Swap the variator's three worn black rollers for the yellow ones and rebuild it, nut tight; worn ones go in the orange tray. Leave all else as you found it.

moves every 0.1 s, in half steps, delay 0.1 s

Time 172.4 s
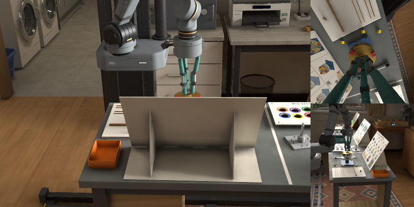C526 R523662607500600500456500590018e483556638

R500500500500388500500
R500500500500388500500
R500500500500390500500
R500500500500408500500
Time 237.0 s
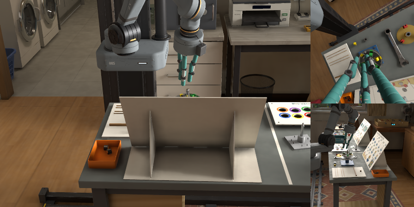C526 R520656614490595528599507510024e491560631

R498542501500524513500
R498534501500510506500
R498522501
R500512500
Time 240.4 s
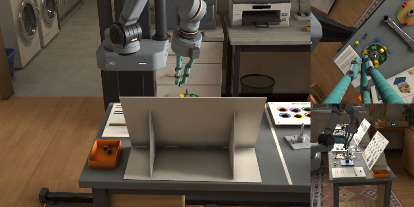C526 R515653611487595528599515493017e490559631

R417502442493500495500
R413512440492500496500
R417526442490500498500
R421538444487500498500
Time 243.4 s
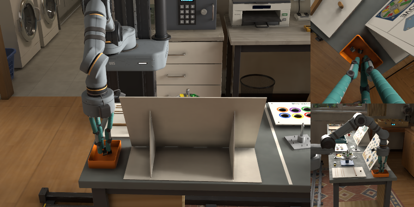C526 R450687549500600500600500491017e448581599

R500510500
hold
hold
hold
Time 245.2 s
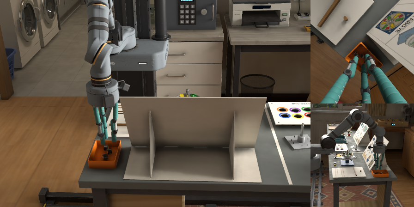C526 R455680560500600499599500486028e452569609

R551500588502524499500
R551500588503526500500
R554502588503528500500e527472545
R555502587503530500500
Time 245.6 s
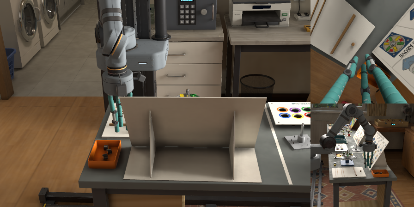C526 R467680579500600499595500468028e459561620

R554500585502530499500
R557500583502530499500
R558502582503532500500
R558502582503532500500
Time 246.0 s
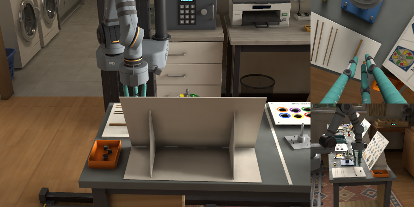C526 R479680597500600499585499447028e467556630

R557502583502530499500
R558500584502528499500e528490539
R554500580502526499500e514496535
R549500574503524497500e510500531
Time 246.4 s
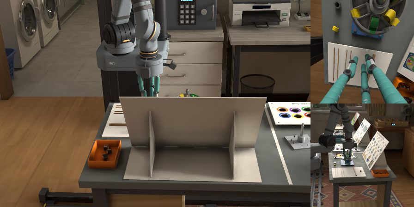C526 R491680613500600499573499431028e474554637

R548502569503520497500e512502529
R549502571504518499500e515504527
R544500565504516499500e515504524
R537500553502512499500e514502522
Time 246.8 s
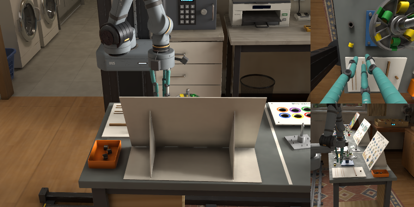C526 R503680631500600499560499420028e478554646

R524506535
R510512515
R503512503
hold
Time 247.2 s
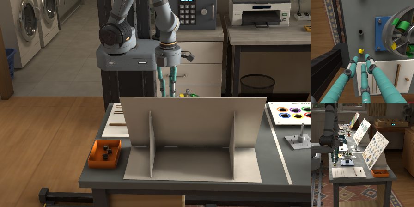C526 R507682637500600499556499417028e482555647

R500500500502500499500
hold
hold
R506502500
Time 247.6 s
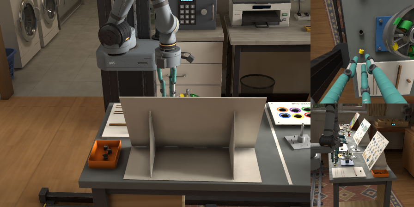C526 R507682637500600500556500417028e481555647

R510506502e504508499
R516512507500502500500e513514500
R521516509e518516500
R523520509e521516500
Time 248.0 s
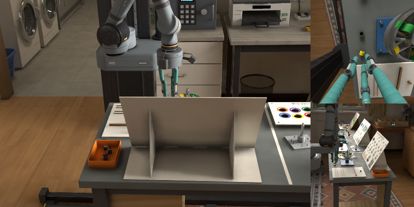C526 R509684638500600500556500417028e484558647

R519520507e516522500
R511518504
R501516502
R500514500
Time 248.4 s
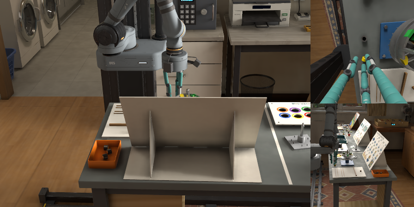C526 R513688639500600500556500417028e487561647

R502510499
hold
hold
R500500500
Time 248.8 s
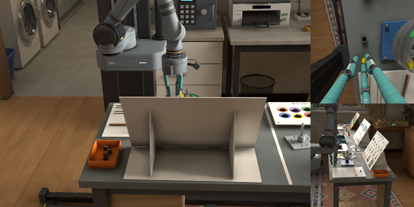C526 R513690639500600500556500417028e489562646

hold
R498500501500500500485
hold
R500500500
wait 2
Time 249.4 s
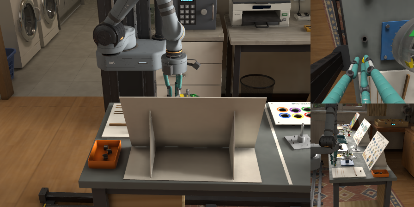C526 R513690639500600500556500417018e489562646

hold
R500500500500500500495
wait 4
R500492500
R500480500
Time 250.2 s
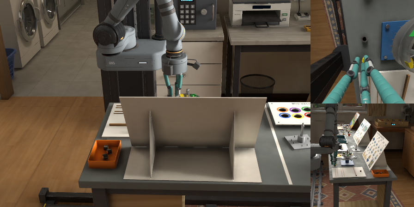C526 R513690639500600500556500417017e488562646

R500464500503494500500
R500448497505486503500
R502432493510476505500
R502420487512466505500
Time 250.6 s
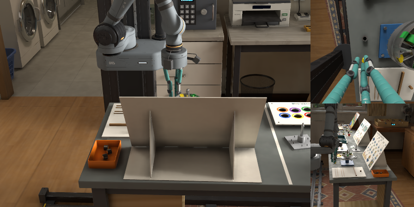C526 R513682639500600501560501420017e483558647

R504410481518456506500
R508406475522448505500
R511416467523446502500
R514428457523448502500
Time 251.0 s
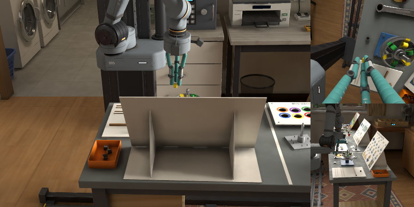C526 R514663635495599513581512443017e475554646

R516454442521452500500
R520482431520458499500
R519510432517464499500
R516532445512472498500
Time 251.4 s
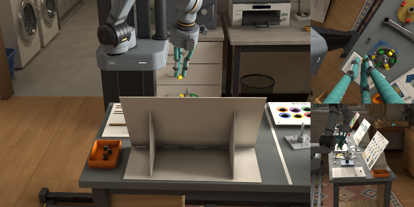C526 R518652621488595528597518481017e485560633

R510548465506482498500
R504554483503490497500
R500542494
R500526500
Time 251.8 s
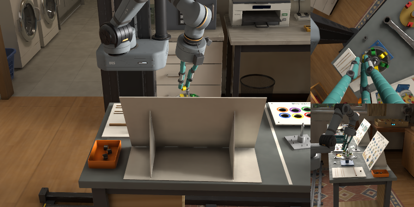C526 R520661615485594531598518494017e490566627

R500512500
hold
hold
hold
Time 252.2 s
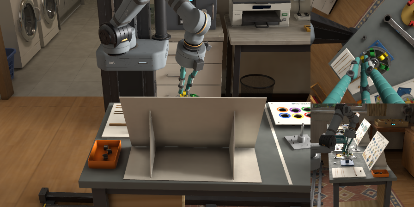C526 R520664615486594531598517494017e491567626

hold
R500502500
R500504500
R500506500
R500508500
R500510500
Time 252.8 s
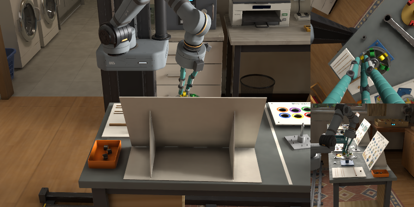C526 R520665615486594531598517494017e491567626

R500510500
R500510500
R500510500
R500508500
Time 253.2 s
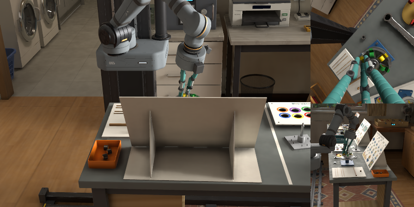C526 R520668615486594531598517494017e491568625

hold
hold
hold
R500500500500500500510
R500500500500500500507
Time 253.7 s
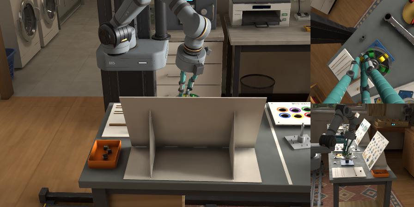C526 R520668615486594531598517494017e492568625

hold
hold
hold
hold
R500492500
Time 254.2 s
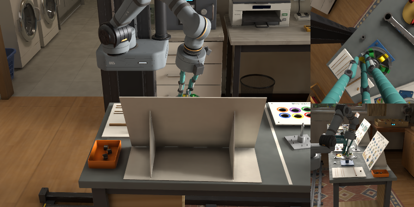C526 R520668615486594531598517494024e492568625

R500480500500500500513
R501464502
R506452500
R521448498496500498500
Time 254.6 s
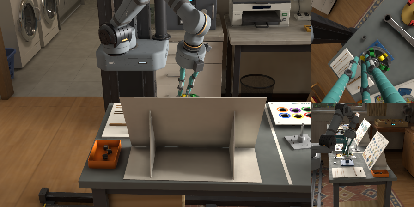C526 R520662615486594531598517494031e490565627

R541456496493500498500
R567474496492498496500
R586492493490496495500
R596504492488496495500
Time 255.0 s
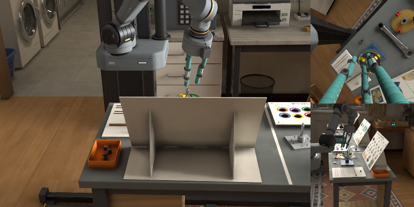C526 R528655614488596526599514494037e493565629

R599514493485496492500
R593532492484496490500
R586552493484496490500
R580564493484496490500e545538507
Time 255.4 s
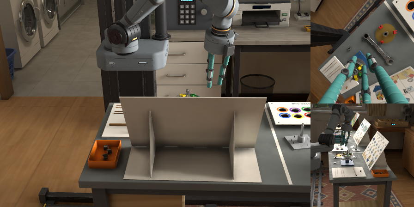C526 R549658612492598517600509496037e507570631

R577568492484496490500e545542507
R573568493484496490500e542542509
R569564494487496490500
R557554496489498493500
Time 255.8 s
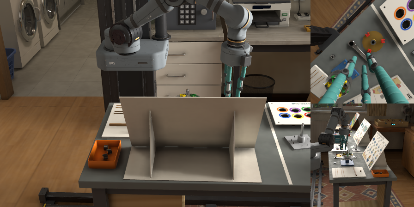C526 R566672611497600505600503498037e518579632

R543542495493500495500
R526532497
R509522498
R500510500
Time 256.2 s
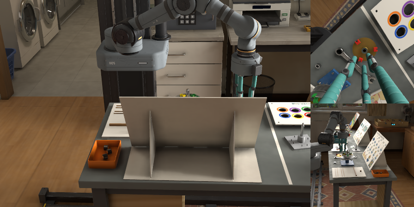C526 R576683610499600501600501499037e526587632

hold
hold
hold
hold
R504504502
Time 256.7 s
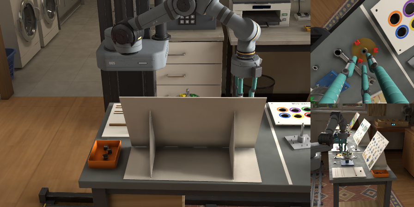C526 R575683610500600500600500499037e525587632

R510508505
R519516510
R524522513
R520526512
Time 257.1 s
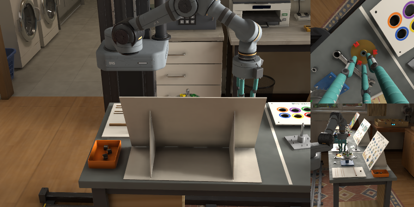C526 R577685611500600500600500499037e527589633

R511528507
R504524502
R503516500499500498500
hold
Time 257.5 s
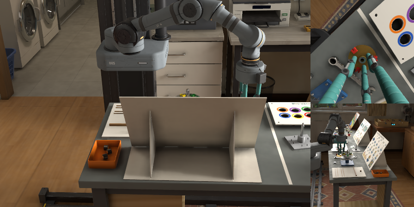C526 R580691613500600500600500499037e531593633

R500502500
hold
hold
R500500500500500500484
hold
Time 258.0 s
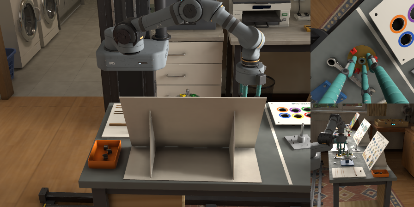C526 R581692613500600500600500499037e531593633

hold
hold
hold
hold
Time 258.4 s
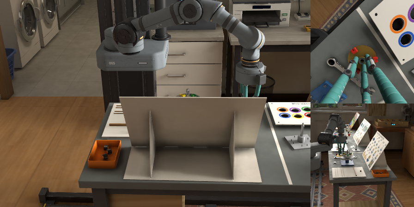C526 R581692613500600500600500499027e531593633

R500500500500500500492
hold
hold
hold
